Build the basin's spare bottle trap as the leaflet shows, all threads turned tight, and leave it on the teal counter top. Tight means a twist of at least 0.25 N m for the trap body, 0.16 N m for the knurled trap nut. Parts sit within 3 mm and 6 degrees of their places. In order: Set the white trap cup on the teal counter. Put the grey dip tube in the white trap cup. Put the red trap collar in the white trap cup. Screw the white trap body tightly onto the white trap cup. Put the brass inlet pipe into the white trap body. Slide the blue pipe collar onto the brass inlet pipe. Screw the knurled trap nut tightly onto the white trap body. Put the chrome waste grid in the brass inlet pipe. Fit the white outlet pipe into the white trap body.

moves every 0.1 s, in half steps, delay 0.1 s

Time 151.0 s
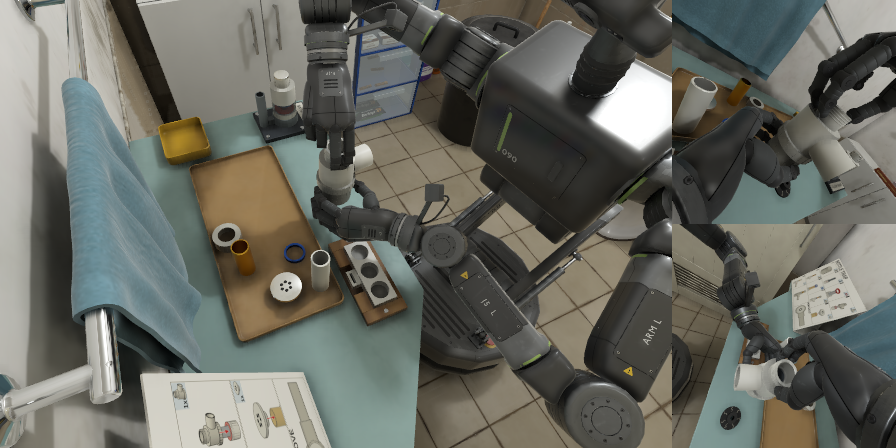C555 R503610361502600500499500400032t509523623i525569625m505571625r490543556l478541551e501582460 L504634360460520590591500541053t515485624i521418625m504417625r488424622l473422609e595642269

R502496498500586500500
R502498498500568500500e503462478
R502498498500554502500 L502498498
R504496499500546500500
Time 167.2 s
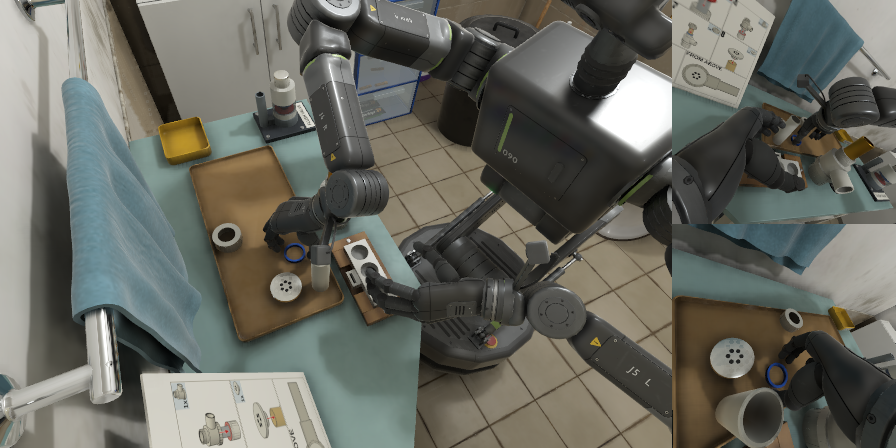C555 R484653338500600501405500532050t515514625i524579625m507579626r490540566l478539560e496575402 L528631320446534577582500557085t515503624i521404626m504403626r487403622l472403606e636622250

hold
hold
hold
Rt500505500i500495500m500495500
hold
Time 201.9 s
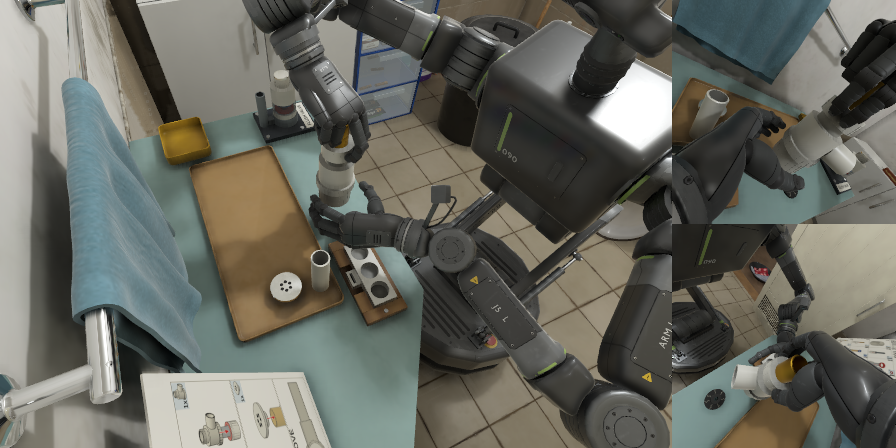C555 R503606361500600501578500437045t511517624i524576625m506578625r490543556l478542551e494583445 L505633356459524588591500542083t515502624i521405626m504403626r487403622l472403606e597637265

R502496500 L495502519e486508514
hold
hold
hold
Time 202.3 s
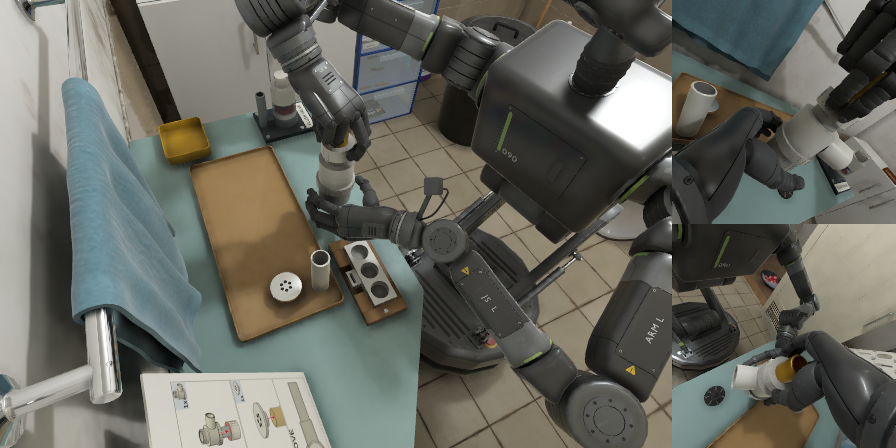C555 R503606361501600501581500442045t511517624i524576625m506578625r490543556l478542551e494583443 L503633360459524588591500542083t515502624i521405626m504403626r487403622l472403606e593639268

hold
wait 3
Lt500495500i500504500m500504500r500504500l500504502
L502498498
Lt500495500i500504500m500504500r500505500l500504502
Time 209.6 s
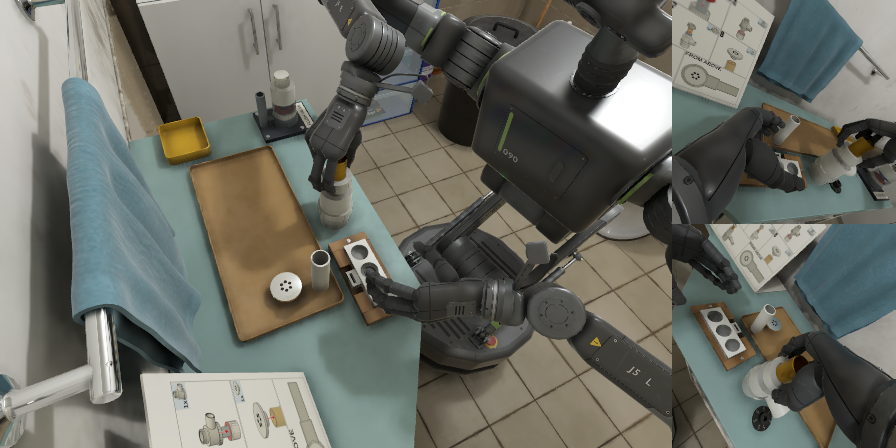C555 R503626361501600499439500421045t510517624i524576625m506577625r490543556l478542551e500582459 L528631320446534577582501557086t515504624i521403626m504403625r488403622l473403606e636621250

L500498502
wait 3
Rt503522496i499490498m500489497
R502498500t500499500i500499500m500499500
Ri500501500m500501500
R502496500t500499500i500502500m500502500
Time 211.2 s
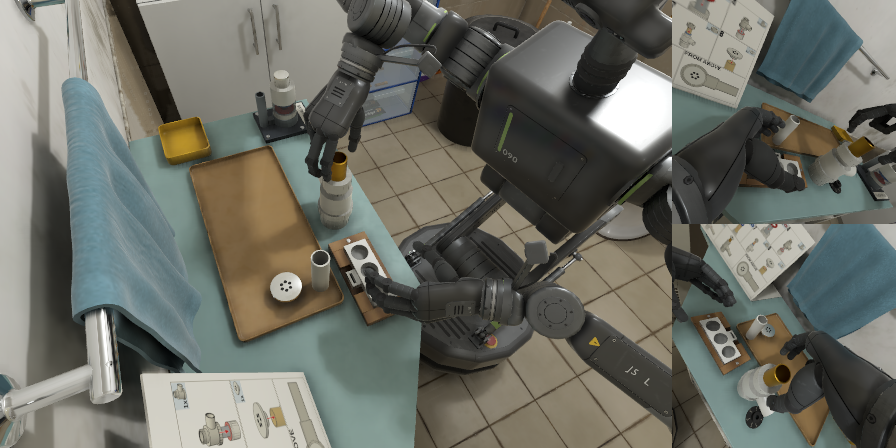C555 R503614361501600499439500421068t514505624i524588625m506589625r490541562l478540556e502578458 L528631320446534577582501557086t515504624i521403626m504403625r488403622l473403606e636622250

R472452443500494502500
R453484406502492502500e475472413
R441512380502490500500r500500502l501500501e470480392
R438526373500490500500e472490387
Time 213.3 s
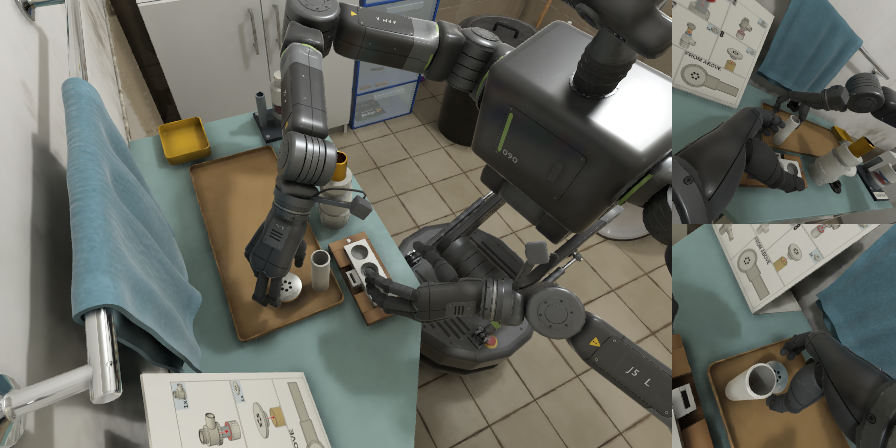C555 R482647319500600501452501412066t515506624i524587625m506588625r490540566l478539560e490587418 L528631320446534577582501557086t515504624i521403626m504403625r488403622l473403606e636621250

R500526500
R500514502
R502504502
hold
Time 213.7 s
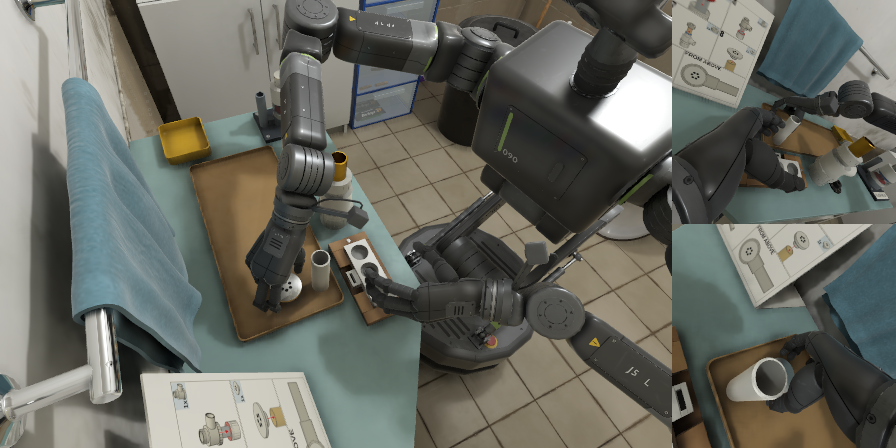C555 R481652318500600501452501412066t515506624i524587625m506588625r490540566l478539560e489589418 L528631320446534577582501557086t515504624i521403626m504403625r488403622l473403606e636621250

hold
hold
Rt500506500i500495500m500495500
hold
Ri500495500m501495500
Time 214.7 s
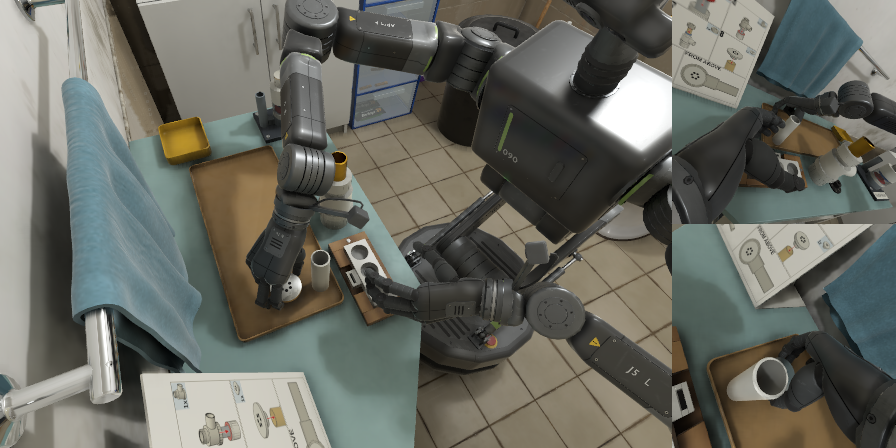C555 R482652318500600501452501412052t515512624i524579625m506579626r490540566l478539560e489589418 L528631320446534577582501557086t515504624i521403626m504403625r488403622l473403606e636621250

Rt501514498i499495499m500494498r500500497l501500497
Rt501519498i499492499m500492498l501501497
R500486502r500500497
R500468502t501518497i499490499m500490498r500500497l501501498
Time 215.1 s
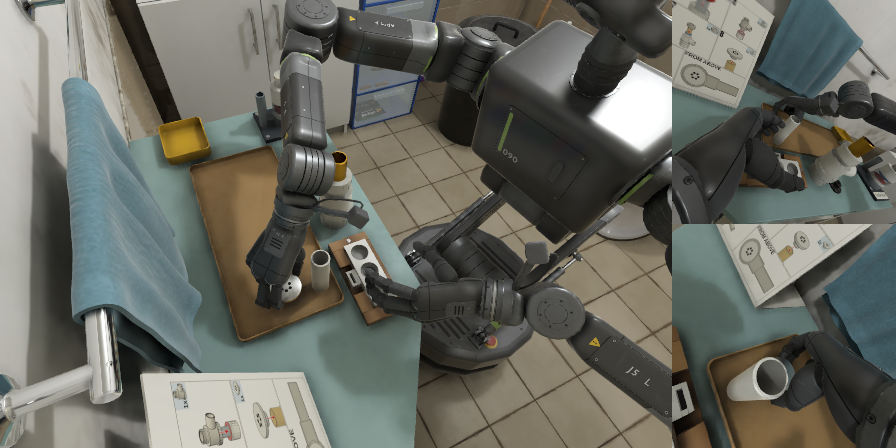C555 R482652318500600501452501412049t515514624i524579625m506579625r490540563l479539557e489589418 L528631320446534577582501557086t515504624i521403626m504403625r488403622l473403606e636621250

R500438502l500500498
R502410500r500500497l500500498
R507384509e512448514
R513366524r500501497l500501498e516438527
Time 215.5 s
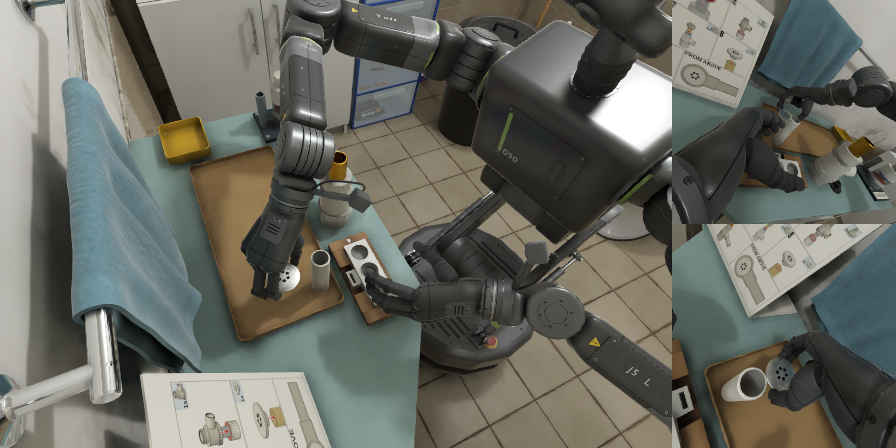C555 R481640318500600500452500412049t515514624i524578625m506579625r490540560l479540554e490586419 L528631320446534577582501557086t515504624i521403626m504403625r488403622l473403606e636621250

R527368551e519442547
R543384579e519456574
R555408605r499501498l500501498e521472592
R561424618e525482605
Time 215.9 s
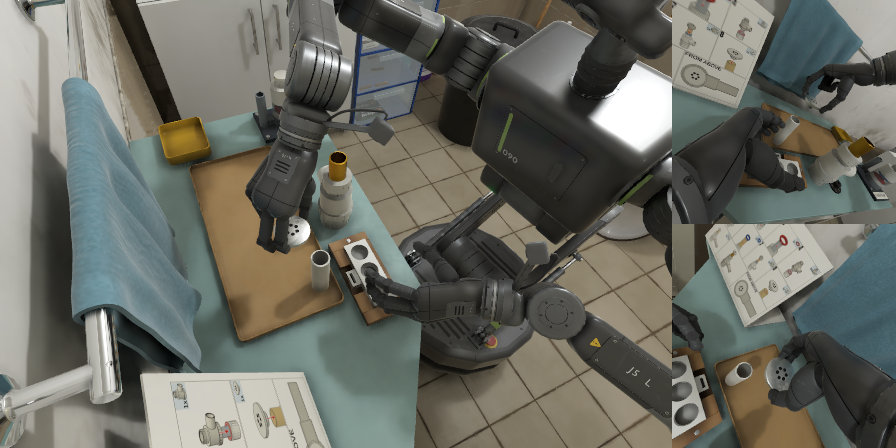C555 R487616329500600500452500412049t515514624i524578625m506579625r490541558l479541553e493575427 L528631320446534577582501557086t515504624i521403626m504403625r488403622l473403606e636621250

R563434621e529492605
R561438618r500502499e532500600
R553454603e529508587
R543476581e524512566
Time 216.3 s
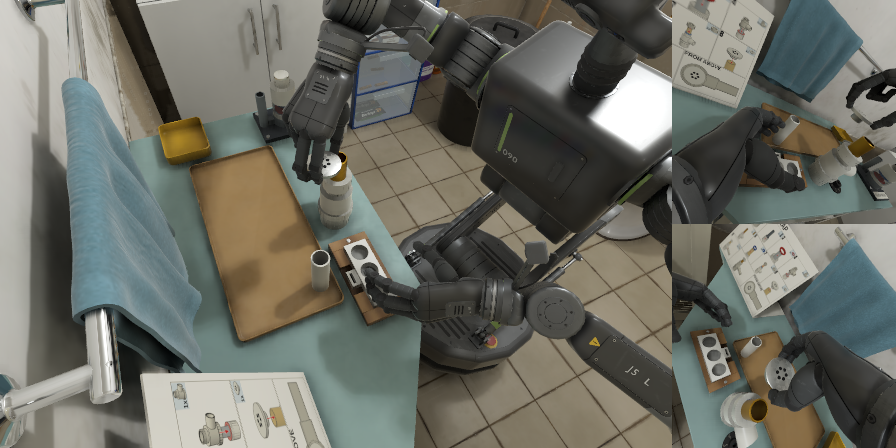C555 R499604352500600500452500412049t515514624i524578625m506579625r490543556l478542551e499573448 L528631320446534577582501557086t515504624i521403626m504403625r488403622l473403606e636622250

R529498551
R515510524
R505510507
R502506500
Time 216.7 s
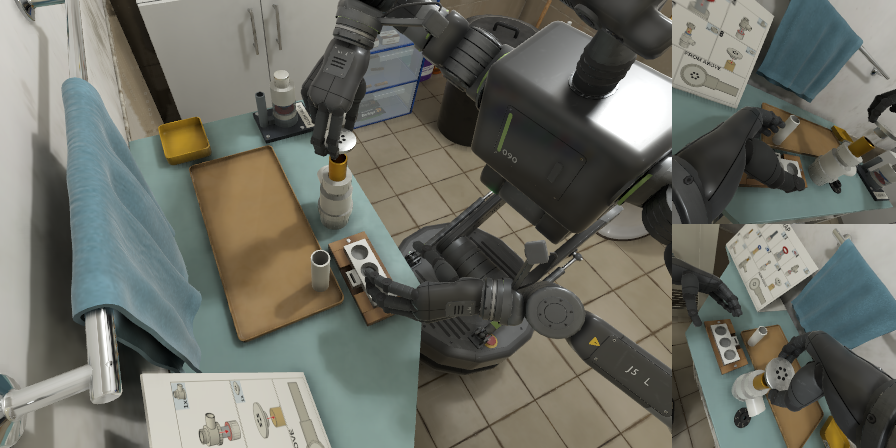C555 R503603361500600500452500412049t515514624i524578625m506579625r490543556l478542551e502575457 L528631320446534577582501557086t515504624i521403626m504403625r488403622l473403606e636622250

hold
hold
hold
R502504502
R502508502
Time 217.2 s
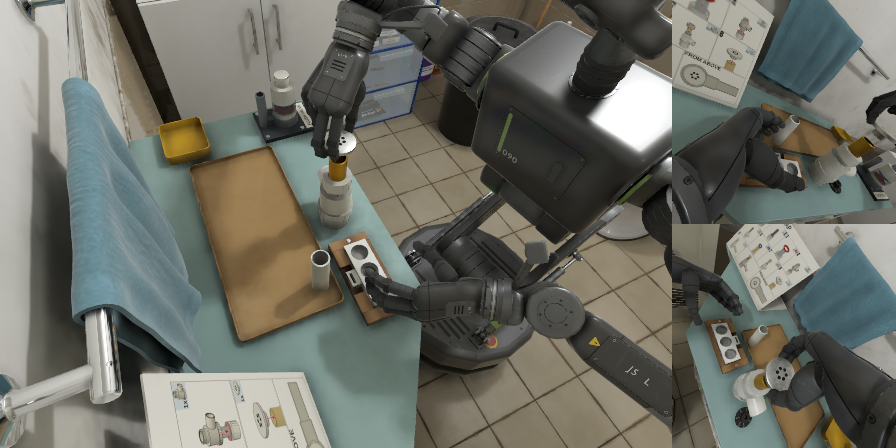C555 R503604361500600501452501412049t515514624i524578625m506579625r490543556l478542551e502575457 L528631320446534577582501557086t515504624i521403626m504403625r488403622l473403606e636622250

R502510502
R502510502
R504510503
R504512503
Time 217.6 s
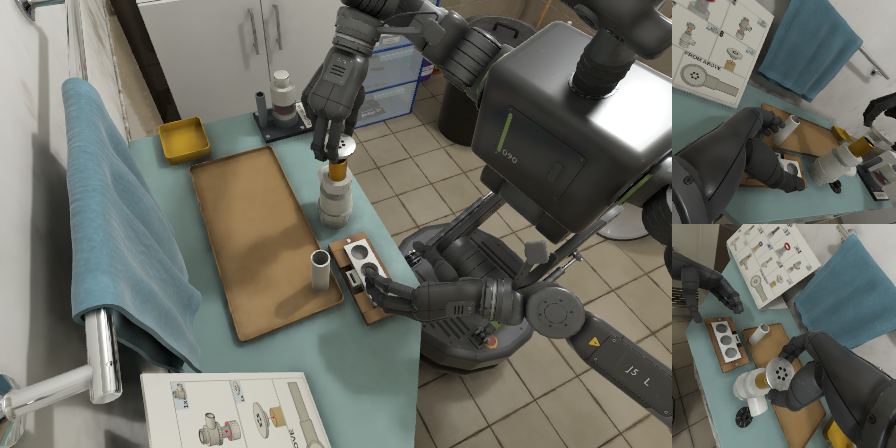C555 R503606361500600501452501412049t515514624i524578625m506579625r490543556l478542551e502576458 L528631320446534577582501557086t515504624i521403626m504403625r488403622l473403606e636622250

R502510500
R502512500
R502510500
R502510502
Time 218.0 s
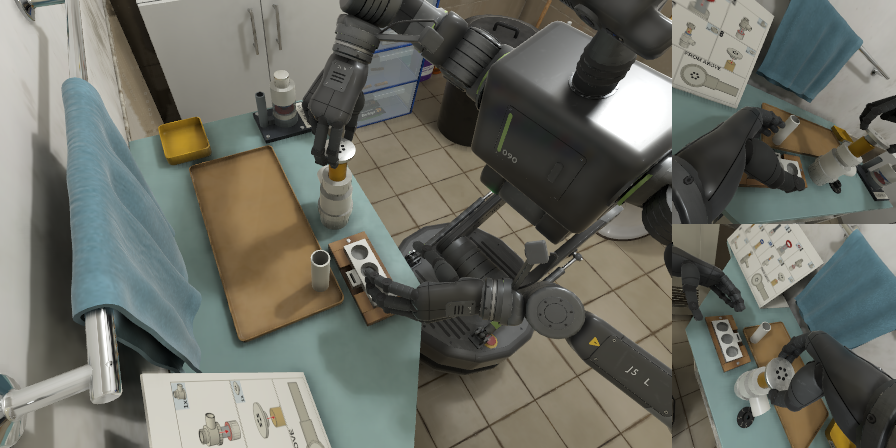C555 R503609361500600501452501412049t515514624i524578625m506579625r490543556l478542551e502577458 L528631320446534577582501557086t515504624i521403626m504403625r488403622l473403606e636622250

R502510502
R502512500
R502512500
hold
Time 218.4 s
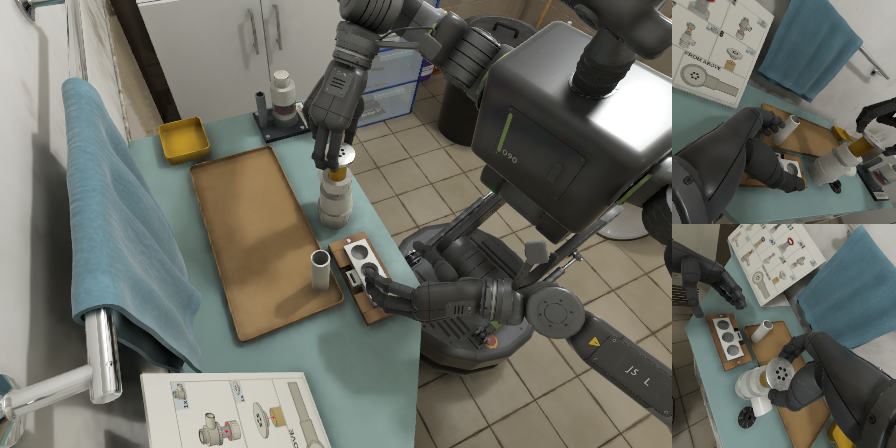C555 R503611361500600501452501412049t515514624i524578625m506579625r490543556l478542551e502578459 L528631320446534577582501557086t515504624i521403626m504403625r488403622l473403606e636622250

hold
hold
Rt500512498i500494499m500494499
Rt500503500i500499500m500499500
R502496500t500499500i500501500m500501500
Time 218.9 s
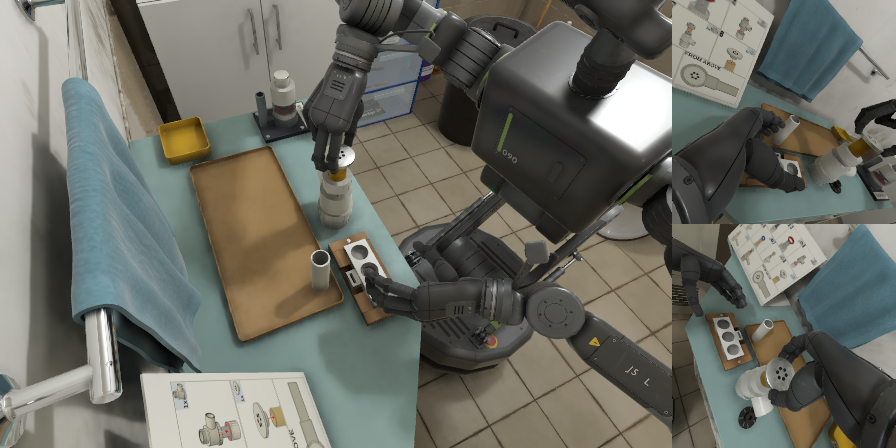C555 R503612361500600501452501412050t515514624i524578625m506579625r490543556l478542551e502579459 L528631320446534577582501557086t515504624i521403626m504403625r488403622l473403606e636622250

R502492500t500499500i500502500m500501500
R502474500t500499500i500502500m500502500
R501454494t500498500i500503500m500503500
R494448461t500495500i500505500m500505500r500499502l500499501e494460459
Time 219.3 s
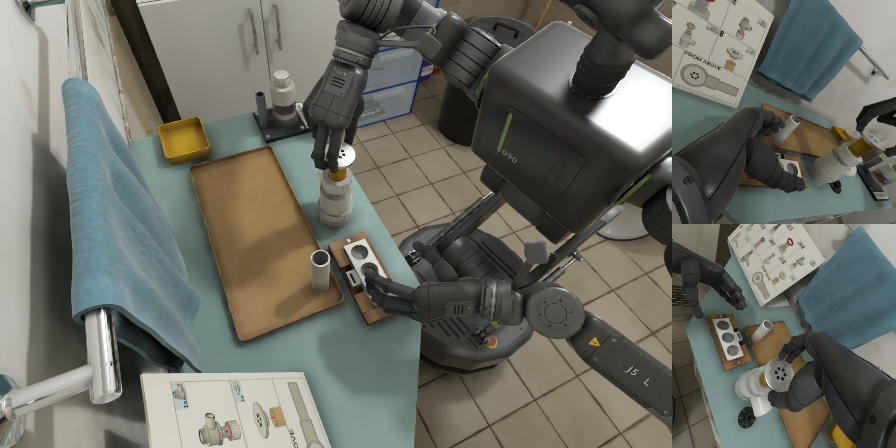C555 R503609361500600500452501412054t515512624i524580625m507581625r490543556l478542551e502578459 L528631320446534577582501557086t515504624i521403626m504403625r488403622l473403606e636622250

R489460422t500496500r500496504l500499503
R483484386r500499505
R481508372r500499503l501498506
R479530369r500501504l500500503e480482380
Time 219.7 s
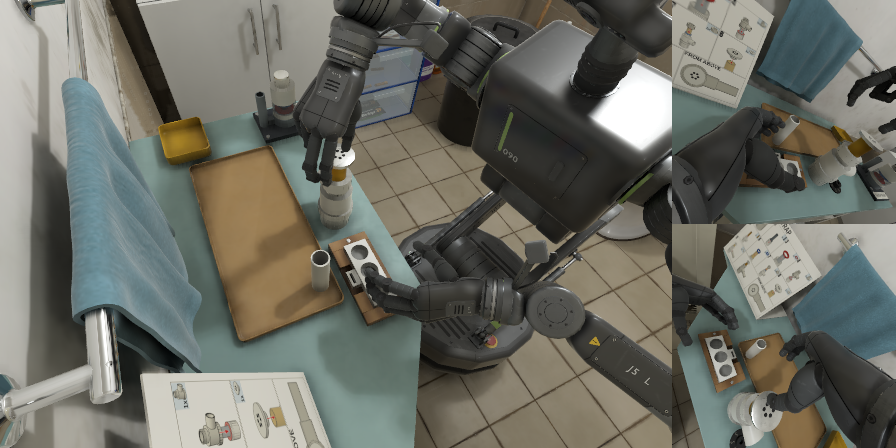C555 R501603345501600501452501412062t515508624i524585625m507585625r490541560l478541554e499570446 L528631320446534577582501557086t515504624i521403626m504403625r488403622l473403606e636621250

R481550380r500500504l500500503
R487576411t500501500l500500502
R492594444r500500502l501499503
R497588477r500500502
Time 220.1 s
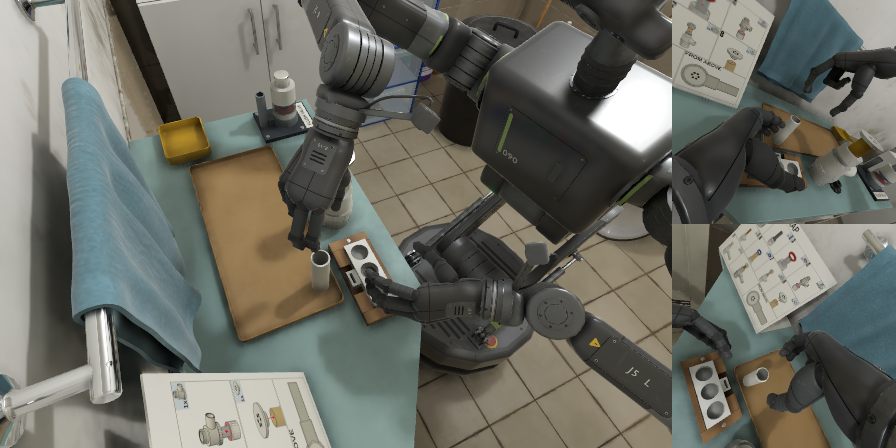C555 R497615324501600501452502412062t515508624i524585625m507585625r490541564l478540558e496569425 L528631320446534577582501557086t515504624i521403626m504403625r488403622l473403606e636622250

R501566494r500499501e489526492
R502534502r500499501e496510501
hold
hold
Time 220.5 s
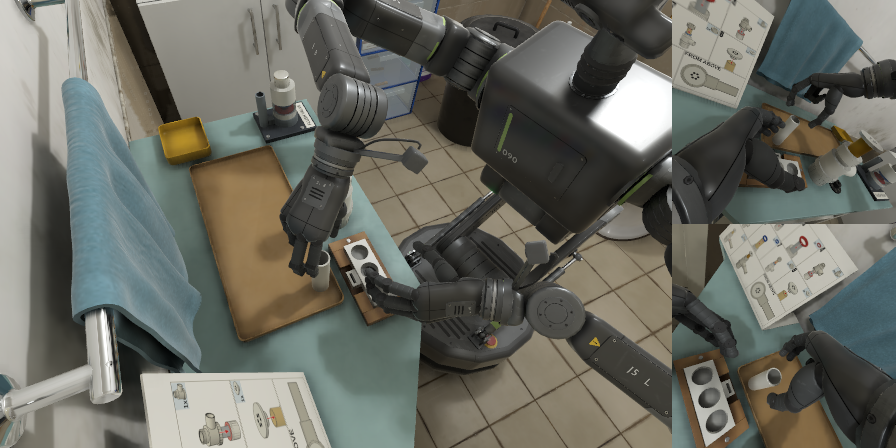C555 R497626322500600501452501412062t515508624i524585625m507585625r490540566l479539560e493574421 L528631320446534577582501557086t515504624i521403626m504403625r488403622l473403606e636621250

R502498502
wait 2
R500516502t500503500i500497500m500497500
R498534500t500509500i500492500m500492500
R498550502t500502500i500499500m500499500
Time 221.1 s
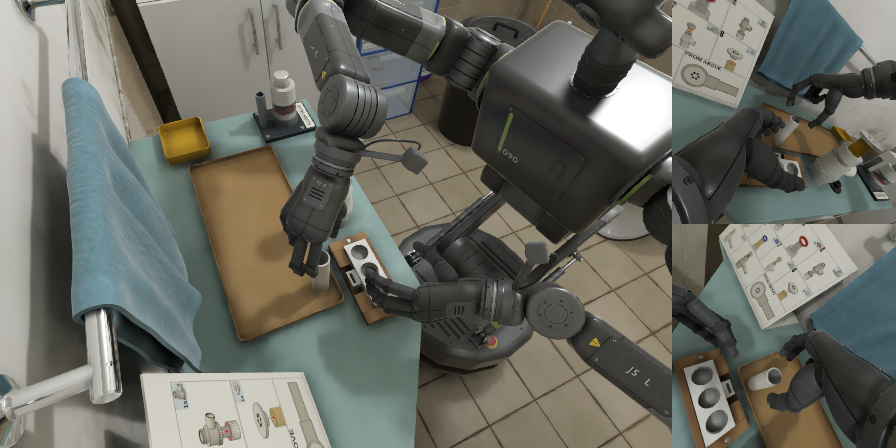C555 R497627322500600500452500412061t515509624i524585625m507585625r490540566l479539560e493575422 L528631320446534577582501557086t515504624i521403626m504403625r488403622l473403606e636621250

R500548500t501508500i499497500m500497500r500500499l500500499
R502544502t500503500i500496500m500496500r500500501l501500500
R502536502t500504500i500495500r500500501
R502520502t500503500i500495500m500495500
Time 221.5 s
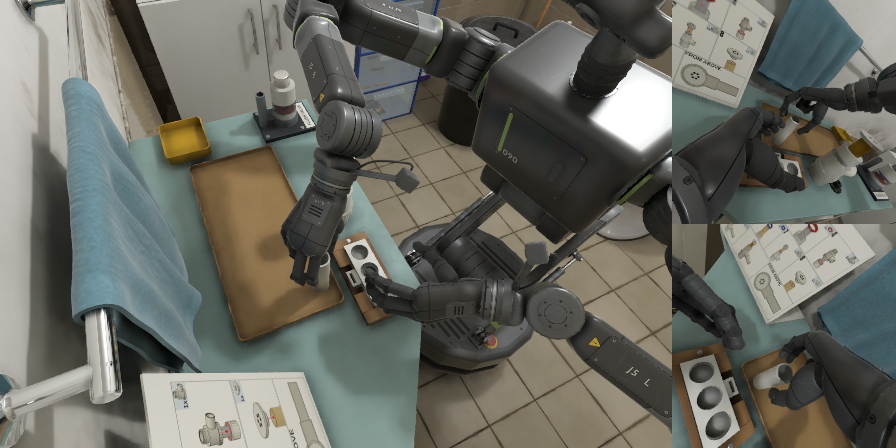C555 R497637322500600501452501412048t515517624i524579625m507580625r490540566l479539559e492579421 L528631320446534577582501557086t515504624i521403626m504403625r488403622l473403606e636622250

Rt500505499m500498499r500500499l500500499
Rt500501500m500498500r500500499l499500500
Rt500503500i500498500m500497500
Rt500499500i500499500m500499500
Rt500504500i500495500m500496500l501500500
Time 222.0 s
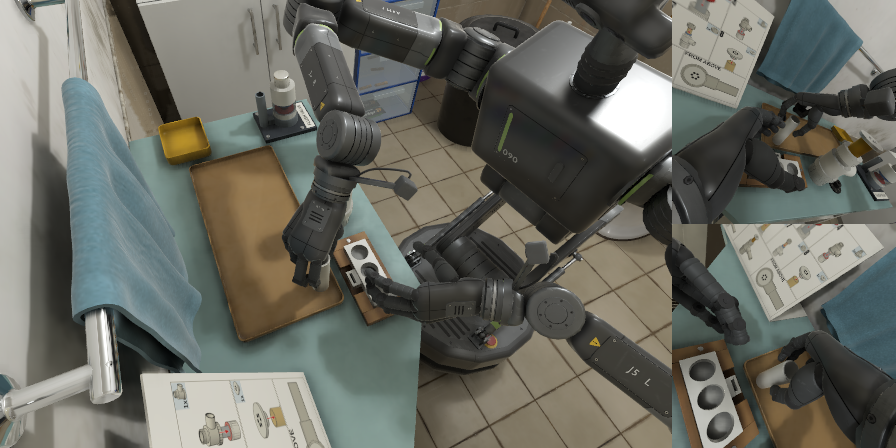C555 R497639322500600501452501412038t515521624i524574625m506574625r490540566l478539560e491581421 L528631320446534577582501557086t515504624i521403626m504403625r488403622l473403606e636621250

Ri500495500m500495500
Ri500495500
Rt500504500i500495500m500495500
Ri500495500m500495500
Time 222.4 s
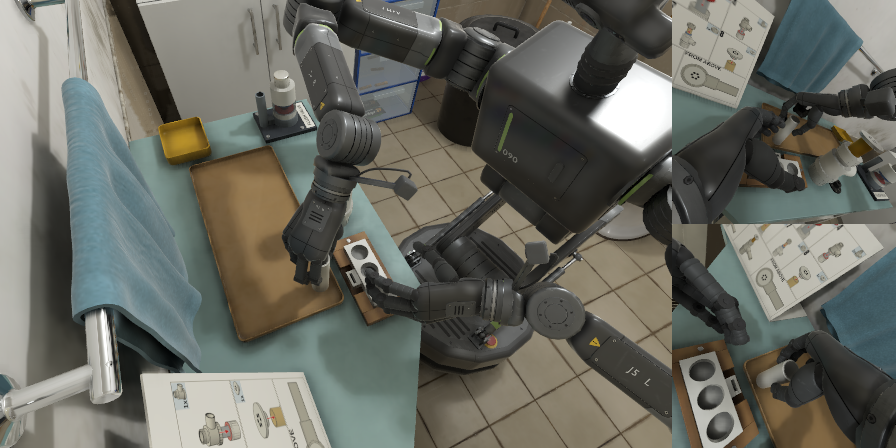C555 R497639322500600501452501412030t515524624i524568625m506569625r490540566l479539560e491581421 L528631320446534577582501557086t515504624i521403626m504403625r488403622l473403606e636621250

Rt500501500i500495500m500495500
Rt500507499i500496499m500497499
Rt502523493i499490497m499491496r500501498l500500498
Rt504537485i498484494m499485493r500500497l500500497
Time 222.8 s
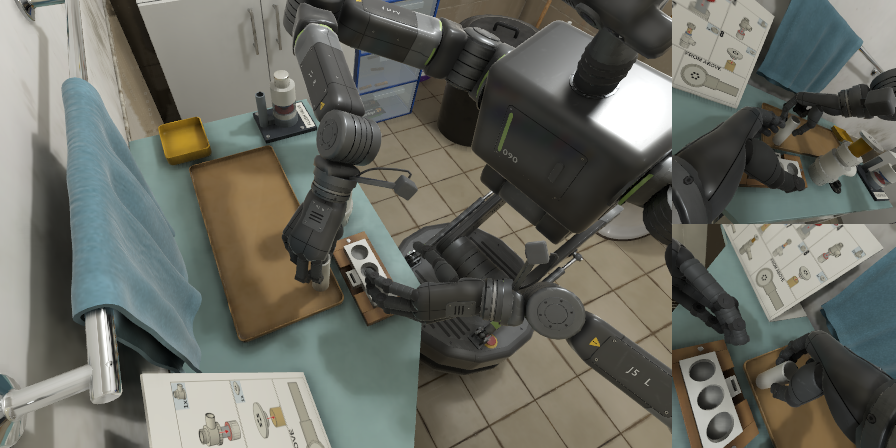C555 R497639322500600501452501412026t515524624i524565626m506566625r490540566l479539560e491581421 L528631320446534577582501557086t515504624i521403626m504403625r488403622l473403606e636621250

Rt505539483i497482493m499483492r500500497l501500497
R500488502t504539483i496480492m499480491r500500497l501501497
R500472502t504538483r500500497e504486503
R500446502496502497500r500500497l500500498e507476507
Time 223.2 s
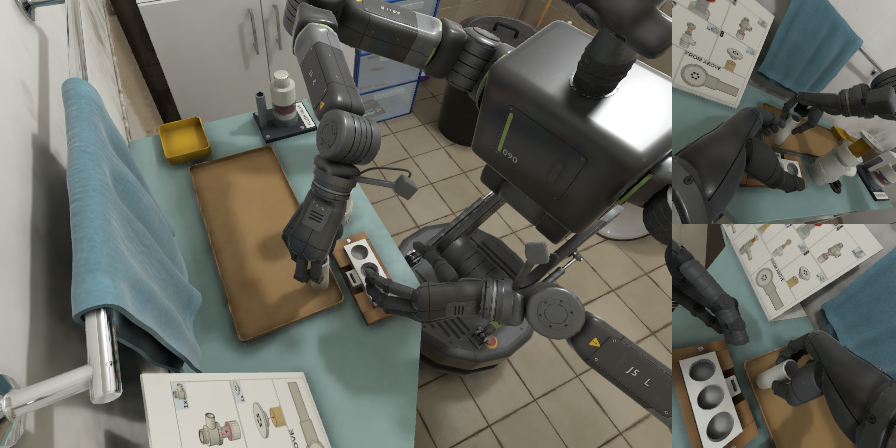C555 R497638322500600501452501412023t515527624i523565625m504566625r490540562l479540556e491581421 L528631320446534577582501557086t515504624i521403626m504403625r488403622l473403606e636622250

R500424502495504493500m501481491r500500497l500500498e510470512
R500396502492508489500e512468514 L494496511498502498500
R497372504490512484500r500501497l500501498e516460517 L481494530494508497500
R498360512489514480500 L462494553489516492500
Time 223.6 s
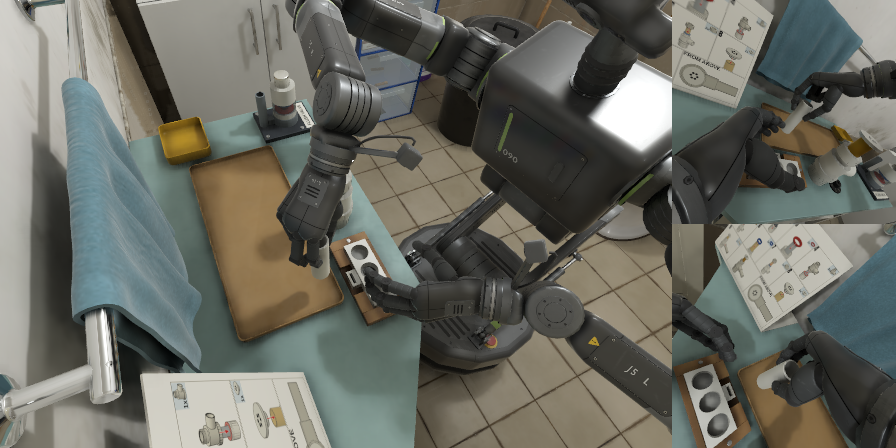C555 R497623322505600497449500414023t515527624i523565625m505565625r490540559l479540553e493575423 L527631321447535577583500556086t515504624i521403626m504403625r488403622l473403606e635621250

R494356523487516480500 L442492574483522489500
R493374558481520475500r499501499l500501499 L430490591479526489500e360450518
R489408599474526470500 L424490602479526491500e354446533
R488444636469530465500 L431496597479524493500e369446541
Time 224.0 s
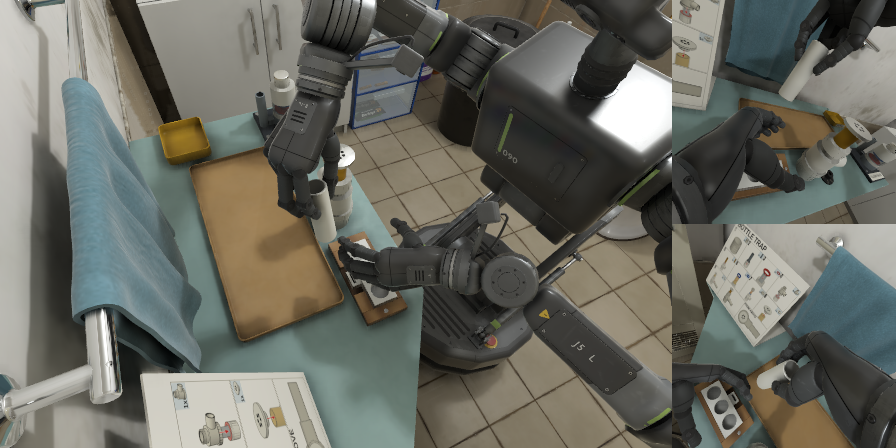C555 R496597328519597485439500421023t515527624i523565625m505565625r490541557l478541552e496569430 L516630335462546580590500543086t515504624i521403626m504403625r488403622l473403606e615616251

R486470652467530465500t503538483r500501499 L445504585479522493500
R487484656467528467500 L464512563485516494500
R489490652468526469500 L479516545492508497500
R491490652468528471500 L488522537
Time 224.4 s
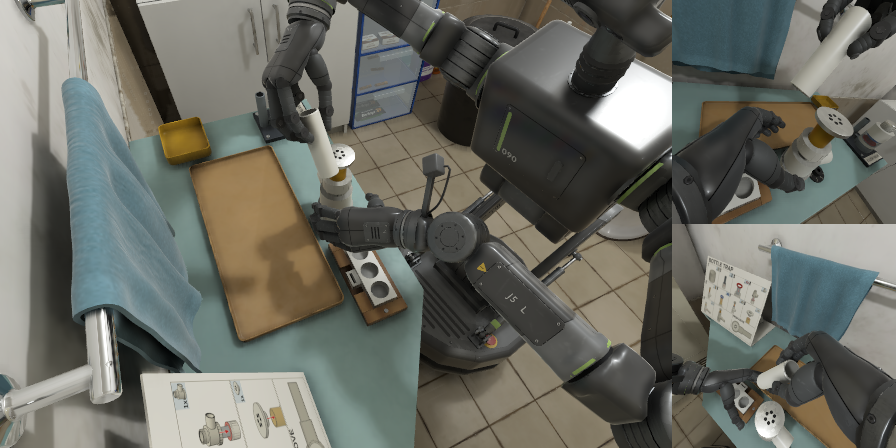C555 R493591356534584459424499435023t514527624i523565625m505565625r490542556l478541551e501581460 L506632350475557578595500531086t515504624i521403626m504403625r488403622l473403606e594607258

R491490652466528473500 L493524533
R491492654461528476500 L493522533
R491498652461528476500e625604596 L493520531
R494526637461528478500e631610574 L494516523e480516515
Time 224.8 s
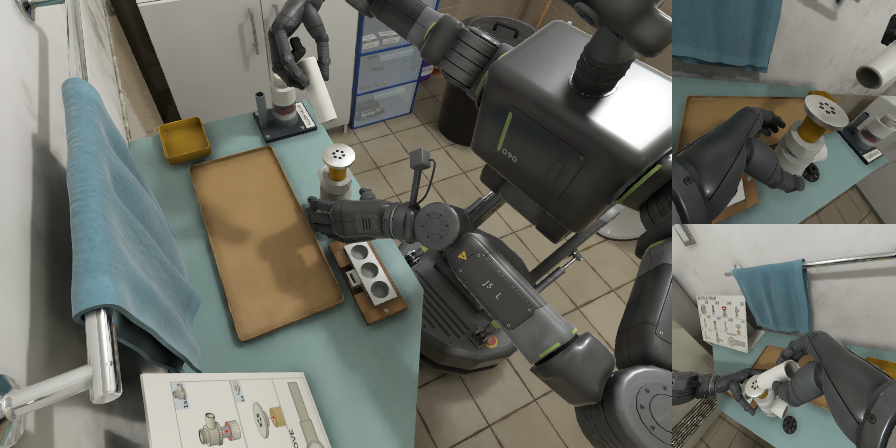C555 R491589385537565433413499450023t514527624i523565625m505565625r490542556l478541551e520600486 L504637357475557578595500530086t515504624i521403626m504403625r488403622l473403606e587612263

R498570607461528478500e640614553
R503608563464524483500e636600534
R507626523473518488500e616572519
R509612493483512493500e580544508
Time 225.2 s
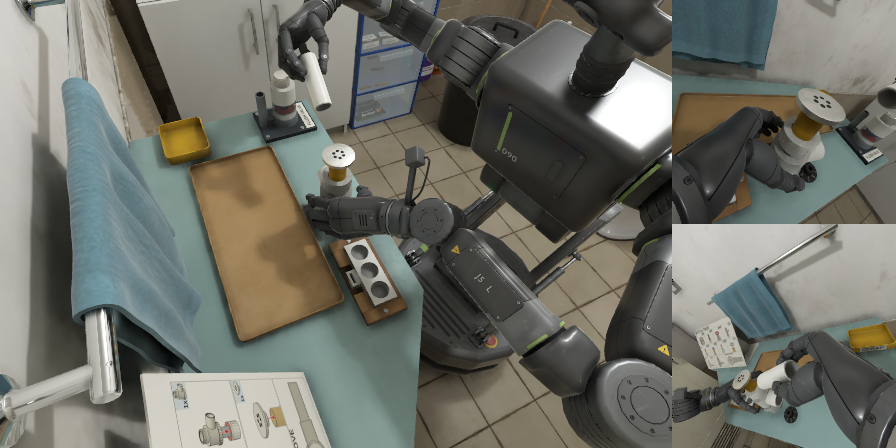C555 R490603402531540414406501466023t514527624i523565625m505565625r490542556l478541551e546621498 L504638359475557578595500531086t515504624i521403626m504403625r488403622l473403606e585613265

R509578479490508497500e544524503
R509544479e518510501
hold
hold
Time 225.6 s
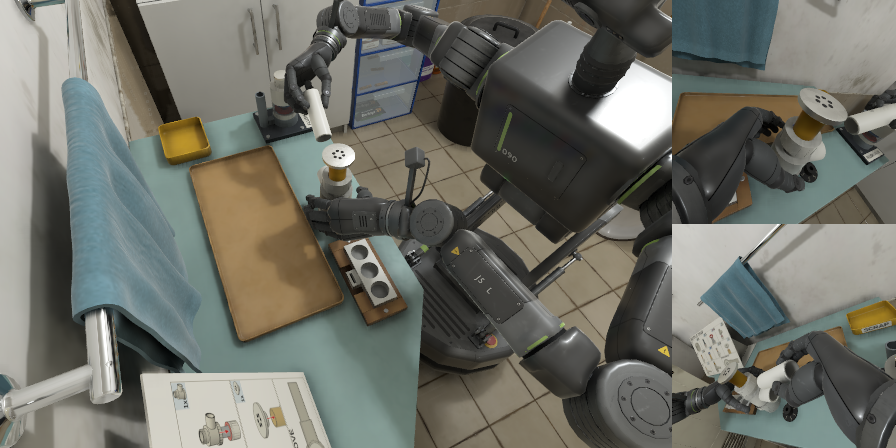C555 R491617399528534410404501470023t514527624i523564625m505565625r490542556l478541551e557627499 L503638359475557578595500531086t515504624i521403626m504403625r488403622l473403606e585614265

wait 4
L504498499
hold
hold
hold
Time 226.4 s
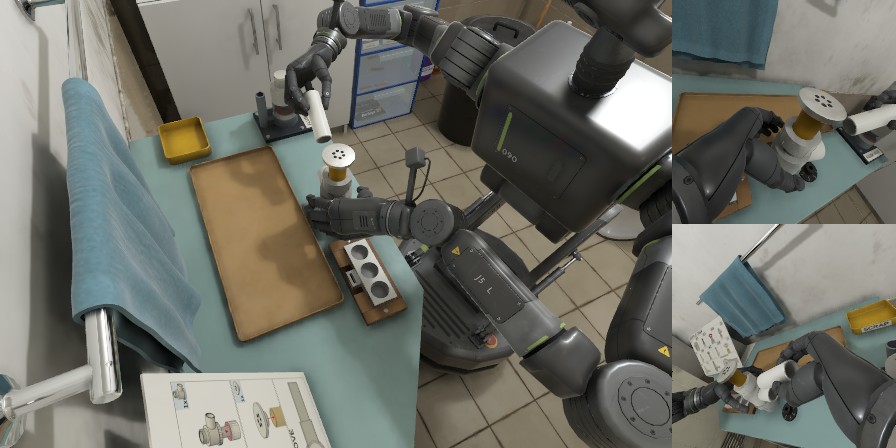C555 R492617399528535410404501471023t514527624i523564625m505565625r490542556l478541551e557627499 L504638359475557578595500531086t515504624i521403626m504403625r488403622l473403606e585614264

Lt500497500i500502500m500503500r500502500l500501500
Lt500495500i500504500m500505500r500504500l500503501
Li500504500r500504500l500501501
Lt500495500i500504500m500505500r500504500l500503502
Lt500495500i500504500m500505500r500504500l500508503
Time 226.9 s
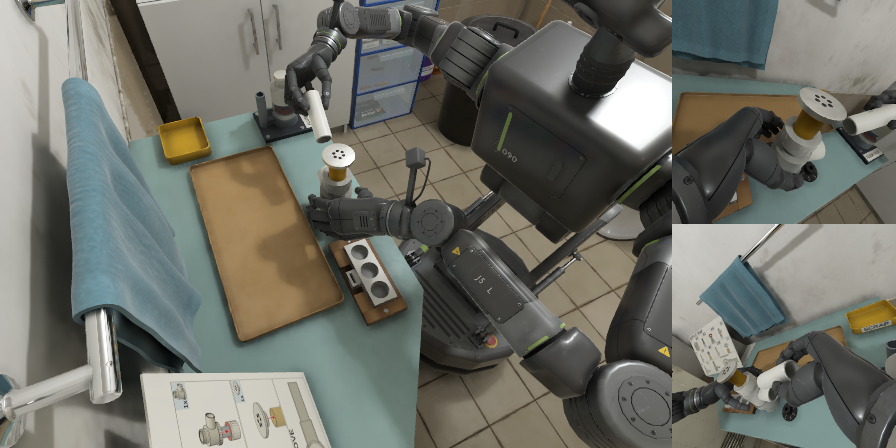C555 R491617399528535410404501471023t514527624i523564625m505565625r490542556l478541551e557627499 L504638359475557578595500531077t515499624i521407626m504407625r488406622l473405607e585614264

Li500504500m500505500r500504500l500506502
Lt500496500i500504500m500505500r500504500l500504501
Lt500496500i500504500m500505500r500504500l499501499
Lt500496500i500504500m500505500r500505500l499500499
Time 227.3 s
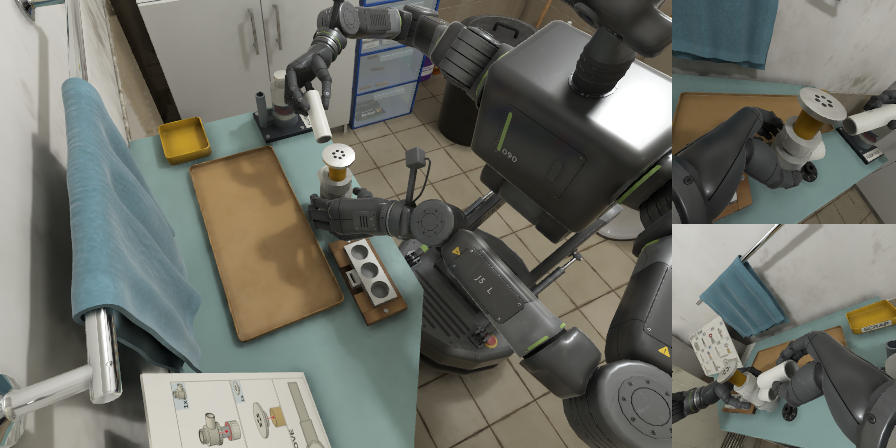C555 R492617399528535410404501470023t514527624i523564625m505565625r490542556l478541551e557627499 L504638359475557578595500531066t515494624i521412626m504414625r488411622l473415610e585614264

Lt500496500i500504500m500505500r500505500l499498499
Lt500496500i500504500m500505500r500505500l499497498
Lt500501500i500505500m500505500r500505500l499497498
Li500505500m501500500r500505500l499493498
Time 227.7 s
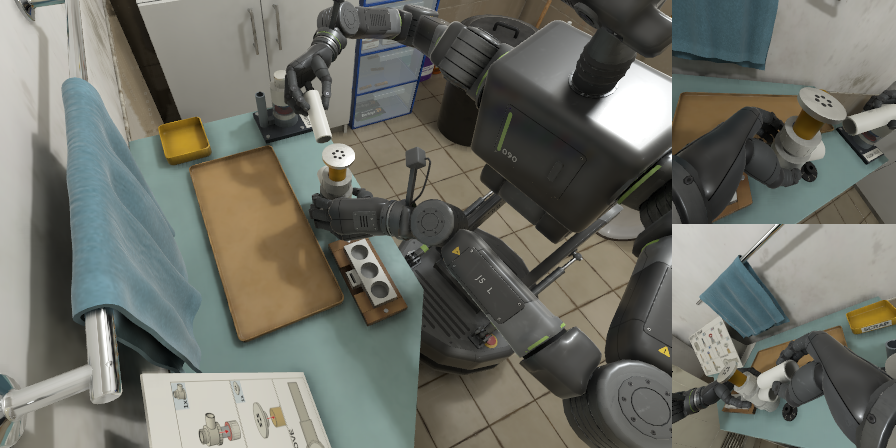C555 R492617399528535410404501471023t514527624i523564625m505565625r490542556l478541551e557627499 L504638359475557578595500531059t515491624i521417626m504418626r488417622l473418611e585614264

Lt500492500i500503500m500502500r500505500l499492498
Lt501474497i500509499m500505499l499494498
Lt503459491i499517497m500510497
L502496500t503458489i499521497m500512497l500501500
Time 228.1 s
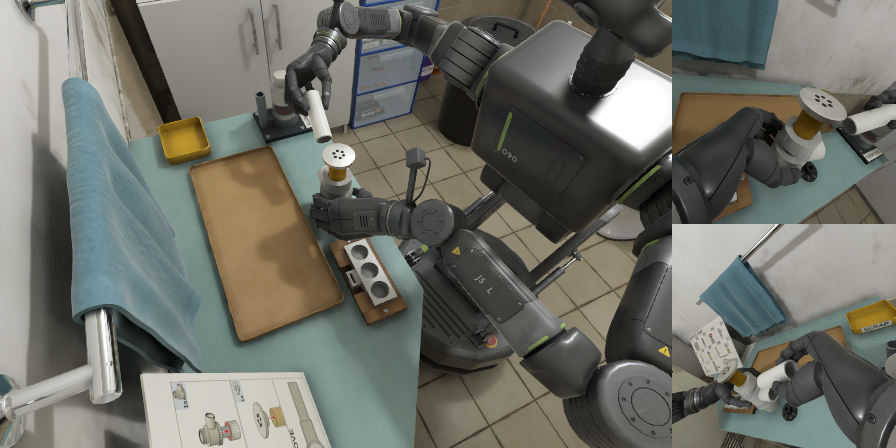C555 R492617399528535410404501470023t514527624i523564625m505565625r490542556l478541551e557627499 L504638359475557578595500531056t515489625i521418626m504419626r488423622l472412609e585614264

L502488500t503458488i499524495m501516496r500506499l500503501
Rt503538483i498479492r500501500 L502480500502500502500t503459488i499525495
L502476498508500503500
L503480496516500504500i500524496r500506499l501500500
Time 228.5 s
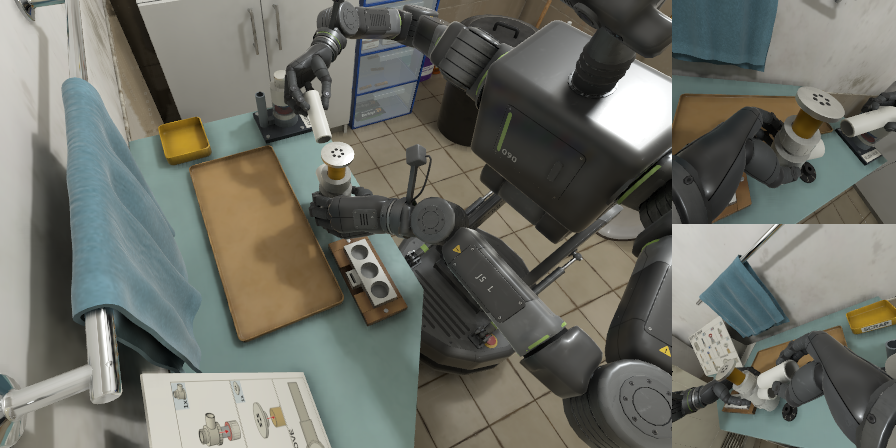C555 R491617399528535410404501471023t514527624i524564625m505566625r490543556l478541551e557627499 L504637359475557578595501531054t515488625i520418625m504419625r487423622l472414610e585613264

L503484496523500507500
L503484496529500510500
R505496493502500500500 L505482497533500511500
R506496487504500501500 L504482499533500511500
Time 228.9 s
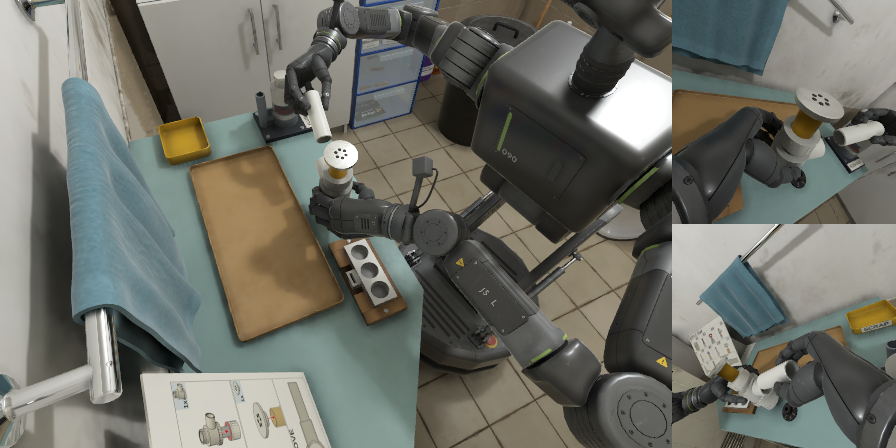C555 R491617399528535410404501471022t512527624i525563625m505566625r490543556l478541551e557627499 L504633359472543586595501531054t515488625i521418625m504419625r487425621l473414610e588620263

R507494483506500503500 L504486499527500508500
R506494485506500503500t507538483m500479490 L503490496519500505500
R508494485506500503500 L503492496510500503500
R508494485
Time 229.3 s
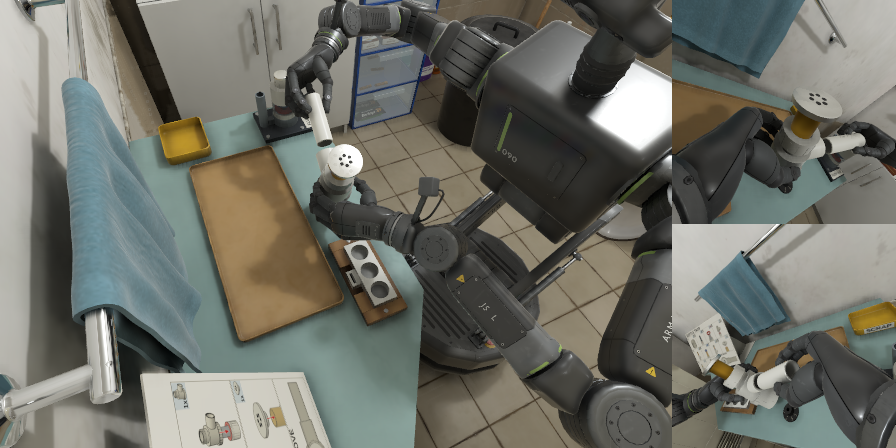C555 R492616396528538412404501471022t512527624i525563625m505566625r490543556l478541551e555625499 L504631359471527592595500531054t515488625i521418625m504419625r487425621l473414610e592630264

R506494489504500501500 L502496500
R503496494502500500500
Rt508538483
hold
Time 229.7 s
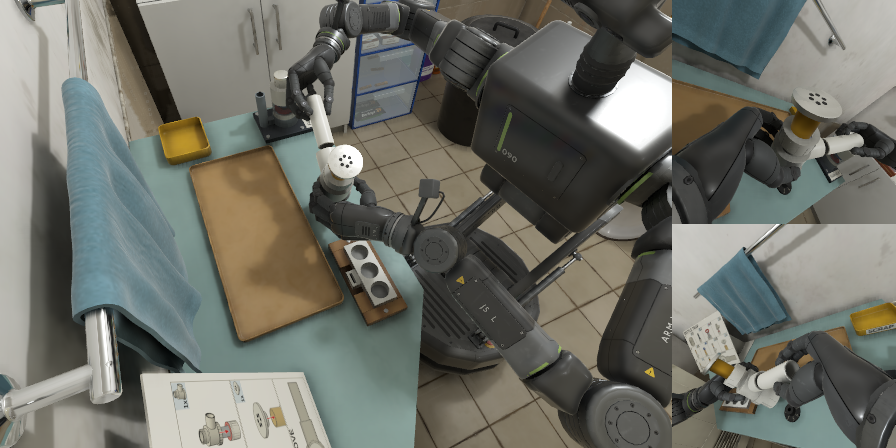C555 R493616394527540413404501471022t512527624i525563625m505566625r490543556l478541551e553623499 L504630359470526592595500531054t515488625i521418625m504419625r487425621l473414610e593631264

hold
R501502496498500500500
R497506491496498497500
R498506488
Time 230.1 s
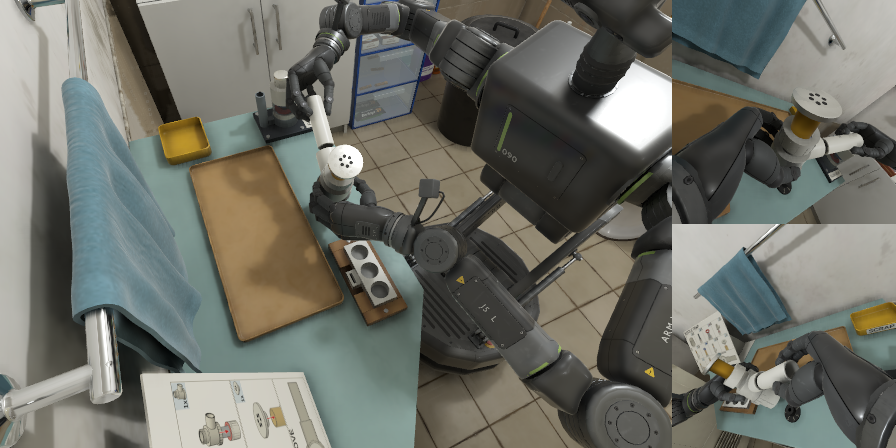C555 R493617394528539412404501470022t514527624i525563625m505565625r490543556l478541551e553623499 L504630359470526592595500531054t515488625i521418625m504419625r487425621l473414610e593631264

R502504486498498500500
R506504485
R508504485
R508504485
